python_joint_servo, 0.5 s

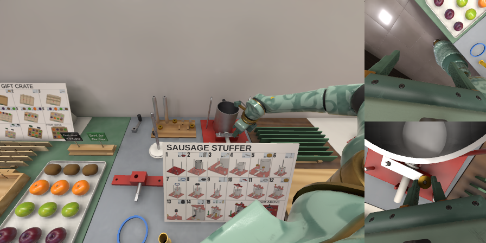R joints 88 79 -119 91 -110 51 -8, 409 -525 72, 21 -1 -98, 16 -99 5, 27. L joints 135 96 -110 124 152 -139 84, 300 442 343, 1 0 -100, 0 -100 0, 110. Torso joints 403. Base. Camera 116 -41 624, 63 -36 -69, -49 -87 0
right.servo_j([1.535, 1.386, -2.069, 1.582, -1.916, 0.883, -0.139])
right.gripper.move(0.027)
left.servo_j([2.359, 1.670, -1.926, 2.160, 2.653, -2.432, 1.460])
left.gripper.move(0.110)
torso.move(0.403)
base.move(0.000, 0.000, 0.000)

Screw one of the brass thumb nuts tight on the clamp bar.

right.servo_j([1.492, 1.388, -2.021, 1.581, -1.913, 0.891, 0.880])
right.gripper.move(0.043)
left.servo_j([2.358, 1.671, -1.929, 2.161, 2.647, -2.427, 1.456])
torso.move(0.404)
